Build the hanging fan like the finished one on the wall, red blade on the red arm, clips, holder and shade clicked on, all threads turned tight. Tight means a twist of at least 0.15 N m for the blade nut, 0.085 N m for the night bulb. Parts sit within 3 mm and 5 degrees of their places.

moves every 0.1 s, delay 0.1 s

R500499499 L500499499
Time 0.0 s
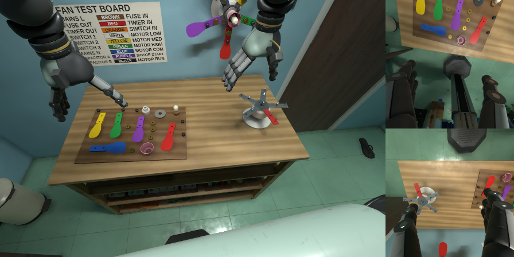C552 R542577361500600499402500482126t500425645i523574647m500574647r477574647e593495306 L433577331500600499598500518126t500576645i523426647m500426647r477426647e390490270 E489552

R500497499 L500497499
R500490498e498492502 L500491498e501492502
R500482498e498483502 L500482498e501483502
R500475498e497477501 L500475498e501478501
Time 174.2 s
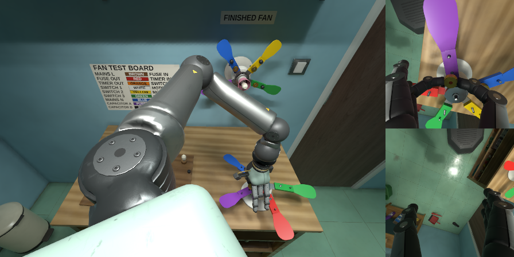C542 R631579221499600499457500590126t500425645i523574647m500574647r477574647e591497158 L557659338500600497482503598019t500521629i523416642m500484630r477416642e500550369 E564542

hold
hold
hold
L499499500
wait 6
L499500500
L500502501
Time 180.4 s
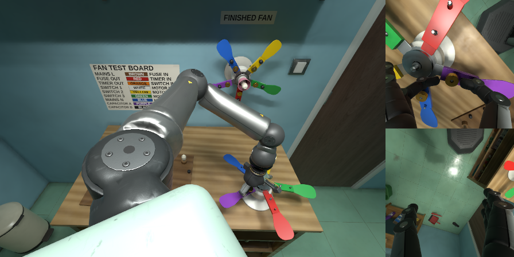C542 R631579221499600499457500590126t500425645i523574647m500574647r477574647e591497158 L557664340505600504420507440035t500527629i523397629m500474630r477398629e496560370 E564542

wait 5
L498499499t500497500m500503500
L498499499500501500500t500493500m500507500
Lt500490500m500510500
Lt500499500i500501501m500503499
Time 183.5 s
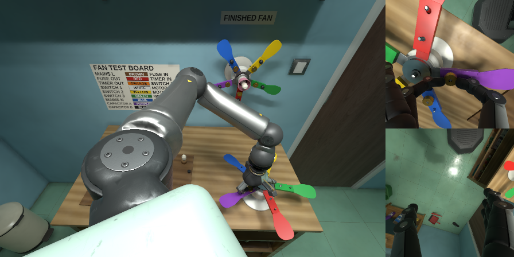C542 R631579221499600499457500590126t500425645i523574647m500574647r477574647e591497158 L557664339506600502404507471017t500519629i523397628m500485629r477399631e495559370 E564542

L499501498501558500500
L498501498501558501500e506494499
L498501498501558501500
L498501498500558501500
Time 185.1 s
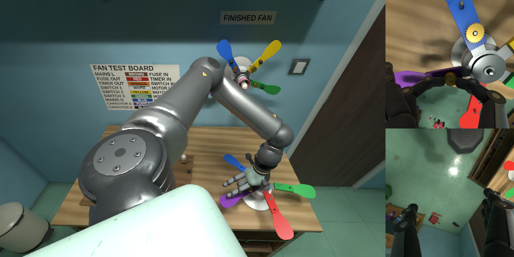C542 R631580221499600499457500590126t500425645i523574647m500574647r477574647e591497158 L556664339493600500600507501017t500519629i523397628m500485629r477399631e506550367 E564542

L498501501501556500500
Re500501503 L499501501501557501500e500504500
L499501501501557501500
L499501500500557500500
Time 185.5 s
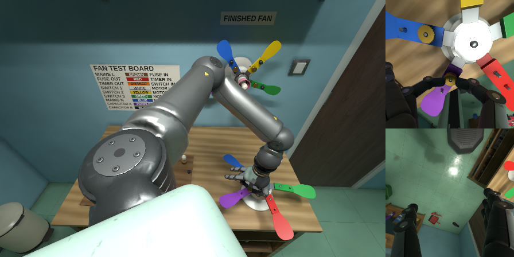C542 R631580221499600499457500590126t500425645i523574647m500574647r477574647e591497158 L556664339496600505567507426017t500519629i523397628m500485629r477399631e507550367 E564542

L500501500500556500500
L500501500501554500500
L500501500501534500500
L500501499500512500500
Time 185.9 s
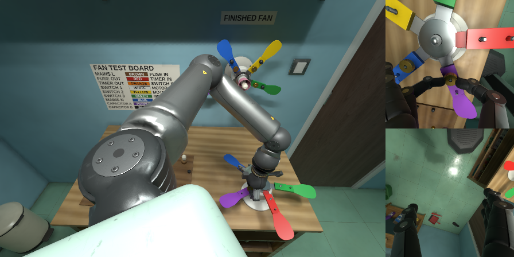C542 R631579221499600499457500590126t500425645i523574647m500574647r477574647e591497158 L557664339501600507490507401017t500519629i523397628m500485629r477399631e506548367 E564542

hold
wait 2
L499501499500500500500
hold
hold
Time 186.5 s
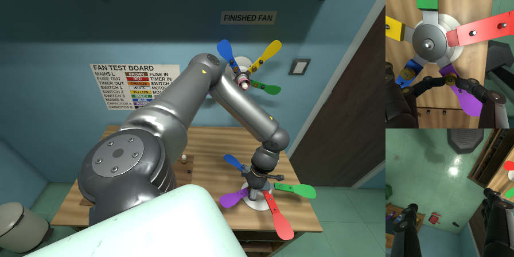C542 R631580221499600499457500590126t500425645i523574647m500574647r477574647e591497158 L557664339502600507479507402017t500519629i523397628m500484629r477399631e506548368 E564542

L500501499500499500500t500493496m500511495r500498498
L500501499500498500500t500500501m500501500r500499500
Lt500501500m500500501
L500501499500495500500m500499500
L499499499500476500500t500501499r500500501
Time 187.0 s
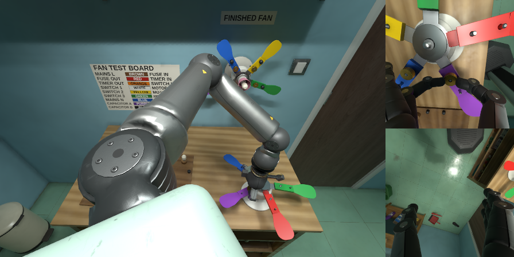C542 R631579221499600499457500590126t500425645i523574647m500574647r477574647e591497158 L557664339501600507480507402018t500520629i523397628m500484629r477399631e506548367 E564542

L498498500499455500500t500502499m500498500r500499500
Re501500503 L498498499499446499500t500505499m500495500e503505499
L498498499500444499500t500509501m500491501
L499498499500444500500t500507500i500500501m500493501r500499499
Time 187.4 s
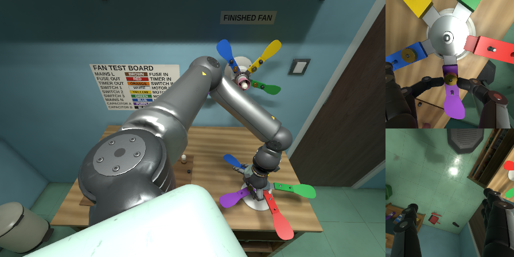C542 R631579221499600499457500590126t500425645i523574647m500574647r477574647e591497158 L556664339498600506536507407023t500522628i523397628m500482629r477399630e506550367 E564542

L498499499499443500500t500504501
L499499499500442499500t500501500m500498501e497507501
L499499499500443500500
L499499499500442500500
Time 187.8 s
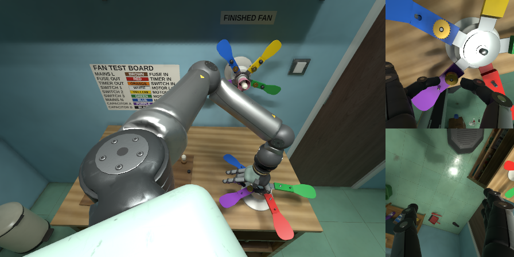C542 R631579221499600499457500590126t500425645i523574647m500574647r477574647e591497158 L556663339494600502593507465035t500528629i523397629m500475630r477398630e505553368 E564542

L499500498500444499500t500499500
L499499499500443499500e493506502
L499499499499443500500
L500499499499444500500
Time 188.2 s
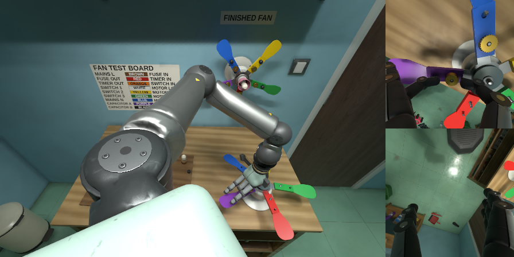C542 R631580221499600499457500590126t500425645i523574647m500574647r477574647e591497158 L556663339494600497587506549035t500528628i523398630m500475630r477398629e501556369 E564542

L500500499499443500500
L500499499500443499500e490506502
L500499499500443499500
L500499499500444500500
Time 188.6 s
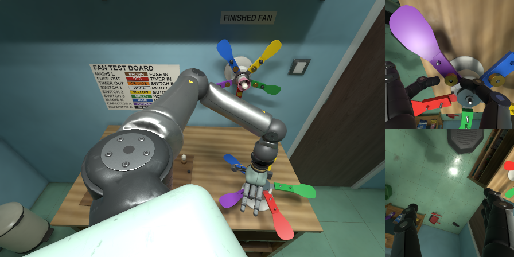C542 R631579221499600499457500590126t500425645i523574647m500574647r477574647e591497158 L556663338499600493519507598035t500527628i523398630m500475630r477398629e496560370 E564542

L500500499499442500500e493505501
L500500500499444499500
L500499500500443499500
L499499500500443500500
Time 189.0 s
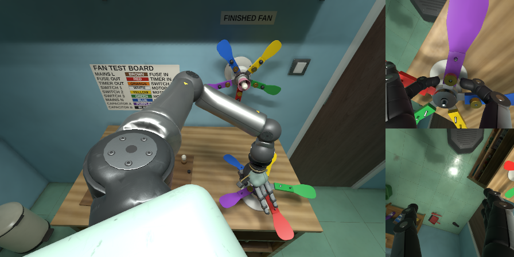C542 R631580221499600499457500590126t500425645i523574647m500574647r477574647e591497158 L557663339505600495439507579035t500527628i523398630m500475630r477398629e492562371 E564542

L500499500499443500500e502504499
L500499500499443500500
L500499500500443499500
L499500500500443499500
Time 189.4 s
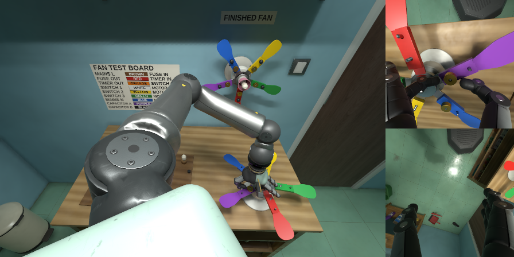C542 R631579221499600499457500590126t500425645i523574647m500574647r477574647e591497158 L557663339507600499400507505035t500527628i523398630m500475630r477398629e492564370 E564542

L498501500500446500500e507505498
L499501500500467500500
L499502500500488500500
hold
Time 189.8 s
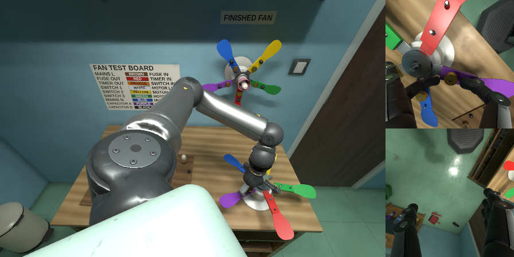C542 R631579221499600499457500590126t500425645i523574647m500574647r477574647e591497158 L557664340506600504421507439035t500527628i523398630m500475630r477398629e493566370 E564542

hold
hold
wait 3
L499499499500501500500t500498500m500502500
L499499498t500495500m500505500
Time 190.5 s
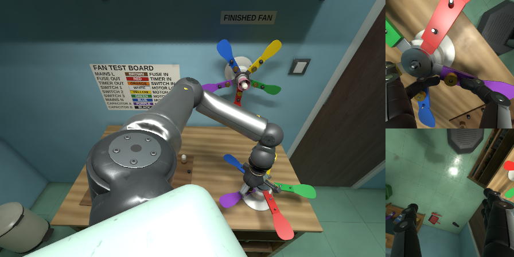C542 R631579221499600499457500590126t500425645i523574647m500574647r477574647e591497158 L557664340506600504422507438035t500527628i523398630m500475630r477398629e493567370 E564542

L499499498500501500500t500491500m500509500
Lt500491500m500505500
Lt500497500m500505500
Lt500504500m500501500
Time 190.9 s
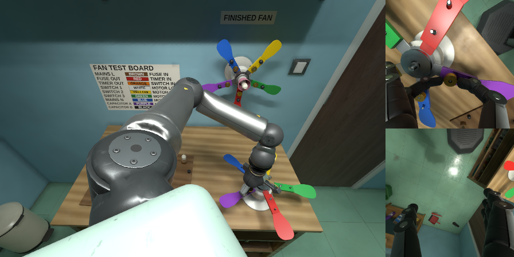C542 R631579221499600499457500590126t500425645i523574647m500574647r477574647e591497158 L557664339505600504421507439022t500521629i523398630m500481630r477398629e493567370 E564542

Lt500499498i500501500m500509496r500502502
Lt500493495i500503503m500517490r500506505
Lt500487493i500506505m500522486
Li500507505m500519488r500506505
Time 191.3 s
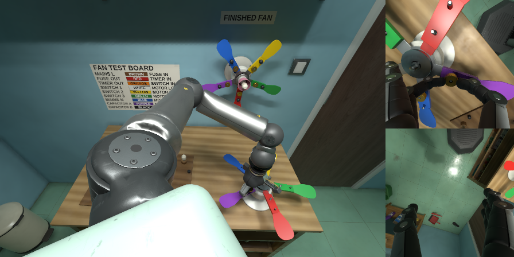C542 R631579221499600499457500590126t500425645i523574647m500574647r477574647e591497158 L557664340506600504421507439018t500521628i523402633m500485629r477401632e493567369 E564542

Lt500486493i500507505m500521487r500506505
Li500507505m500522487r500506505
Lt500486493i500493494r500494494
Li500490492r500495496
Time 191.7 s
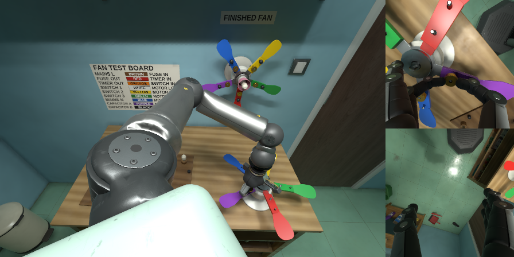C542 R631579221499600499457500590126t500425645i523574647m500574647r477574647e591497158 L557664340506600504421507439017t500520628i523409638m500485629r477407637e493567370 E564542

Li500491493r500494495
Li500492494r500493494
hold
Lr500496496
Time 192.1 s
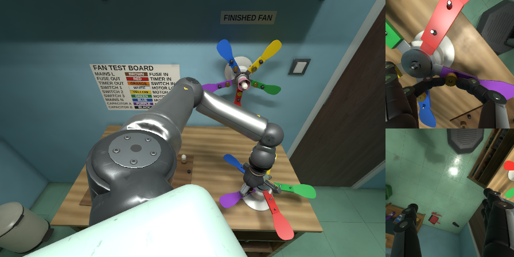C542 R631579221499600499457500590126t500425645i523574647m500574647r477574647e591497158 L557664340505600504421507439017t500520628i523398630m500485630r477399631e493566370 E564542

Li500498498
hold
hold
hold
L499500499500524500500
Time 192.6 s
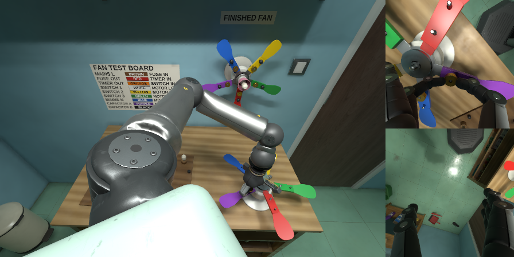C542 R631579221499600499457500590126t500425645i523574647m500574647r477574647e591497158 L557664340505600504421507439017t500520628i523397629m500485630r477397628e493566370 E564542

L499500498501547500500
L499500498501555500500e497494502
L498500498500558500500
L498500498500558500500
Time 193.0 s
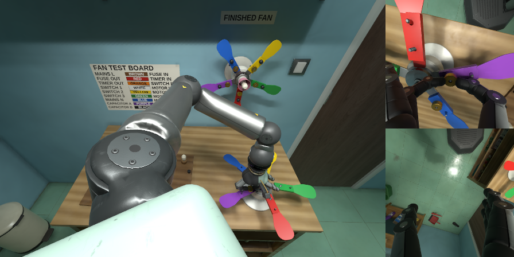C542 R631579221499600499457500590126t500425645i523574647m500574647r477574647e591497158 L557664339507600500400507500017t500519628i523397629m500485630r477397628e492565370 E564542

L498500498500557500500e503495500
L498500498501557500500
L497500498501558500500
L497500498501558500500e509494499
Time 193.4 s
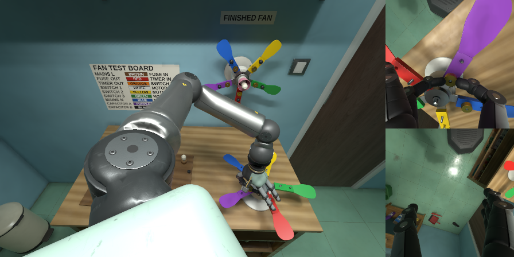C542 R631580221499600499457500590126t500425645i523574647m500574647r477574647e591497158 L557664339505600495434507575017t500519628i523397629m500485630r477397628e492563370 E564542

L497500498501558501500
L497500498501557501500
L496500499500558501500
L496500499500558500500e515491497
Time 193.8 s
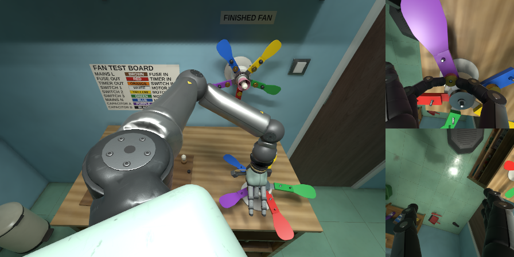C542 R631580221499600499457500590126t500425645i523574647m500574647r477574647e590497158 L556664338499600493512507599017t500520629i523397629m500485630r477397628e496560370 E564542

L496500500501558500500e514491497
L497500500501556500500e515495496
L497500500501557501500
L497500500501558501500
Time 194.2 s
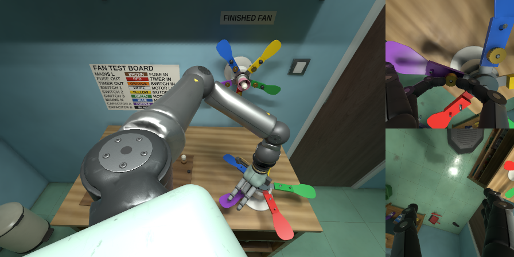C542 R631580221499600499457500590126t500425645i523574647m500574647r477574647e590497158 L556664339494600496583507556017t500520629i523397629m500486630r477397628e501557369 E564542

L498500501500558501500
L498500501500557500500e510492497
L498500501501557500500
L499500500501557500500
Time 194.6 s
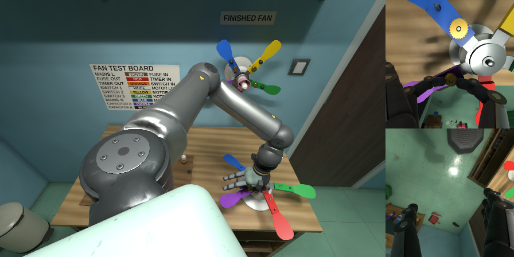C542 R631580221499600499457500590126t500425645i523574647m500574647r477574647e590497158 L556664339494600502596507474017t500520629i523397629m500486630r477397628e505554368 E564542

L499500500501558501500
L499500500500558500500e505490498
L499500500500557500500e500496501
L499500499501558500500
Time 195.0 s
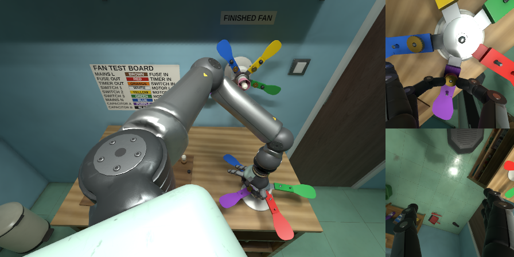C542 R631580221499600499457500590126t500425645i523574647m500574647r477574647e591497158 L556664339497600506543507410017t500520629i523397629m500486630r477397628e507551367 E564542

L499500499501553500500
L499500499500534500500
L499500499500513500500
hold
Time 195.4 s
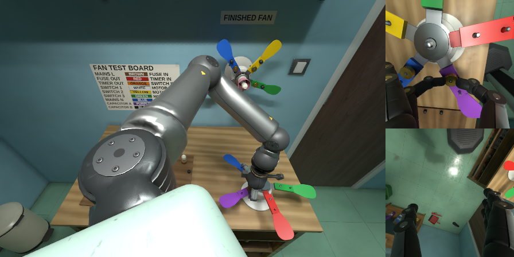C542 R631579221499600499457500590126t500425645i523574647m500574647r477574647e591497158 L557664339502600507483507402017t500520628i523397629m500485630r477397628e505549368 E564542

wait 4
Lt500493497i500499499m500512494
L499500499500499500500t500500499i500499500m500501500
Lt500501500m500500501
L499500499500496500500m500499500
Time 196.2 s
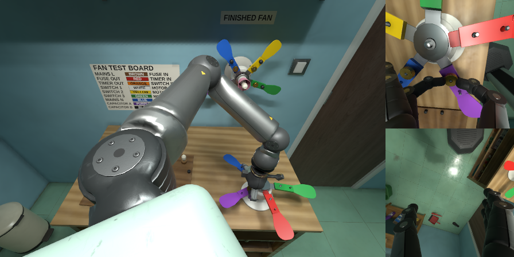C542 R631579221499600499457500590126t500425645i523574647m500574647r477574647e591497158 L556664339501600507484507402018t500520628i523397629m500485630r477397628e505549368 E564542

L499499499500477500500t500501500i500501501
L499497499500456500500t500502500i500499500m500499500
L498497499500446499500t500506500m500496499
L499498499500444499500t500509500m500490499r500500501
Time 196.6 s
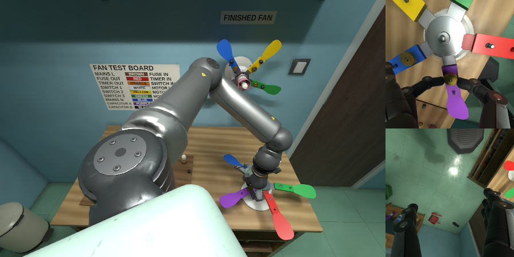C542 R631579221499600499457500590126t500425645i523574647m500574647r477574647e591497158 L556664339498600507527507404021t500522628i523396628m500483631r477397628e506551367 E564542

L499498500500443499500t500507501i500501501m500491500
L499498499500444499500t500503501m500494501r500501501
L499499498499444500500
L499500499499443500500t500499500e499507500
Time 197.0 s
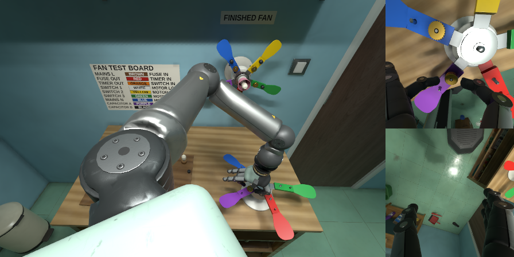C542 R631579221499600499457500590126t500425645i523574647m500574647r477574647e591497158 L556663339494600503590507457036t500528629i523397629m500475630r477397629e505555368 E564542

L499500499500443499500
L499499499500443499500
L499499499500444500500
L500499499500443500500e492504502
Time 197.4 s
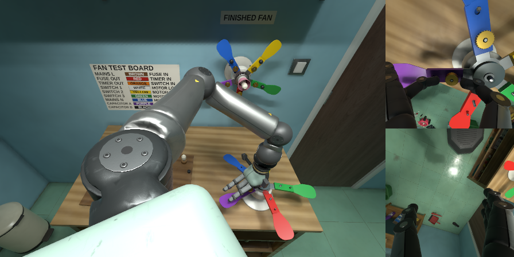C542 R631579221499600499457500590126t500425645i523574647m500574647r477574647e591497158 L556663339494600497591507541036t500528629i523397629m500474631r477397629e501558369 E564542

L500499498499444499500
L500499498499444499500
L500499499500444500500
L500499500500442500500e493505501
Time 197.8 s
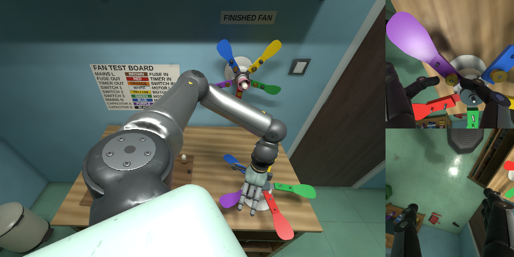C542 R631579221499600499457500590126t500425645i523574647m500574647r477574647e591497158 L556663338498600493530507595036t500528629i523397629m500474631r477397629e497561370 E564542

L500500500499442500500
L500499500499444499500
L500499499500443499500
L500499500500443500500e497504500
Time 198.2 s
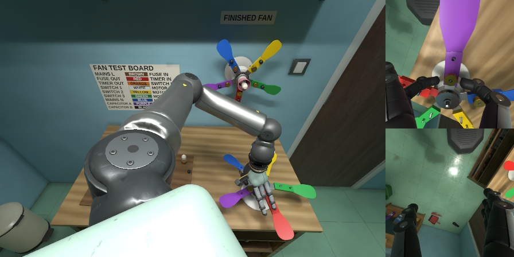C542 R631579221499600499457500590126t500425645i523574647m500574647r477574647e591497158 L557663339504600494447507585036t500528629i523397629m500474631r477397629e492563370 E564542

L499499500499443500500
L500499500500444500500
L499500500500443500500
L500499500500444499500e504503499
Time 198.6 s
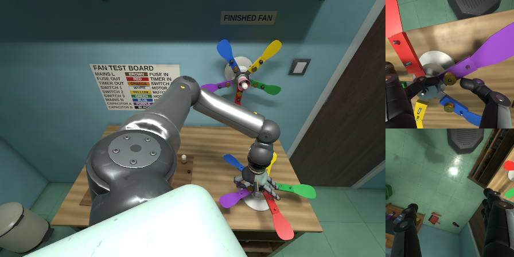C542 R631580221499600499457500590126t500425645i523574647m500574647r477574647e591497158 L557663339507600499401507515036t500528629i523397629m500474631r477397629e491566370 E564542

L499500500500444499500
L499500500500447499500
L498502499499466500500
L499502499
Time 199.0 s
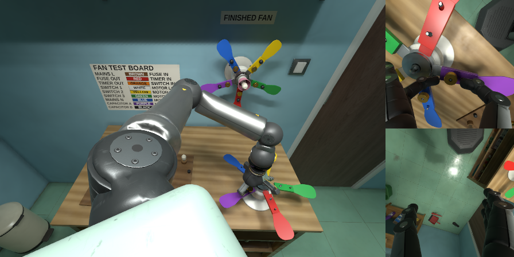C542 R631579221499600499457500590126t500425645i523574647m500574647r477574647e591497158 L557664340506600504419507441036t500527629i523397629m500474631r477397629e492568370 E564542

hold
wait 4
L499500500t500497500m500504500
L500500500501501500500t500493500m500507500
Lt500490500m500510500
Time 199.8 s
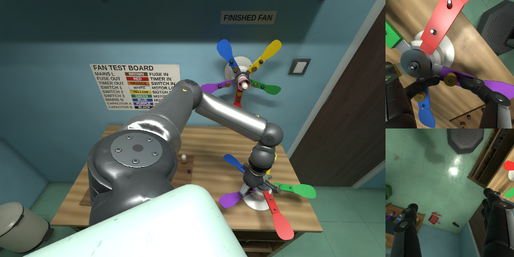C542 R631579221499600499457500590126t500425645i523574647m500574647r477574647e591497158 L557664340506600504422507438035t500527629i523397629m500475631r477397629e492568369 E564542

Lt500491500m500505500
Lt500498500m500505500
Lt500503499i500501500m500502498r500501501
Lt500498497i500503502m500511494r500504504
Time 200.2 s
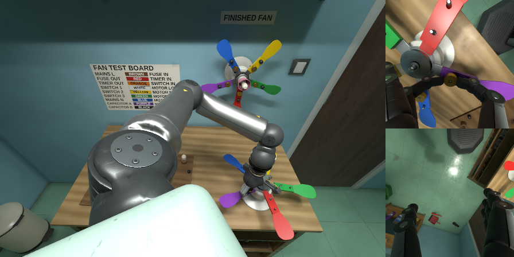C542 R631579221499600499457500590126t500425645i523574647m500574647r477574647e591497158 L557664340505600505421507439020t500520629i523397629m500482631r477397629e493568369 E564542

Lt500491494i500506505m500518489r500506505
Lt500488493i500506505m500519488r500506505
Lt500489495i500506504m500515493r500506505
Lt500492497i500506504m500510497r500506505
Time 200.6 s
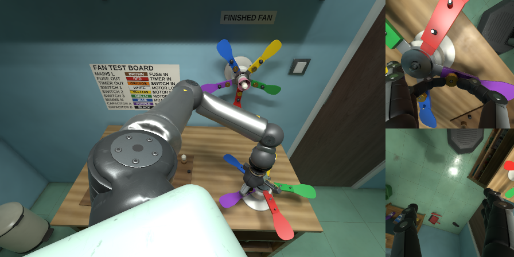C542 R631579221499600499457500590126t500425645i523574647m500574647r477574647e591497158 L557664340505600505421507439018t500521628i523405636m500486629r477403633e493568369 E564542

Lt500493497m500509497r500507505
Li500495496r500494495
Li500494496r500494495
Li500494496r500492494
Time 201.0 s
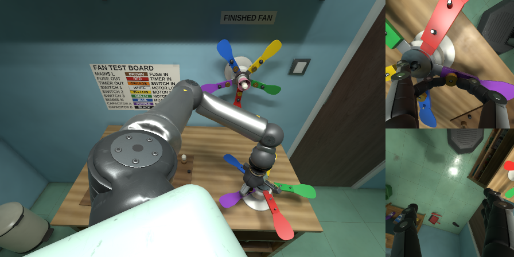C542 R631579221499600499457500590126t500425645i523574647m500574647r477574647e591497158 L557664340506600505421507439017t500521628i523414642m500486630r477408638e493568369 E564542

Li500494496r500494494
Li500495496r500495495
Li500495496
Li500495496
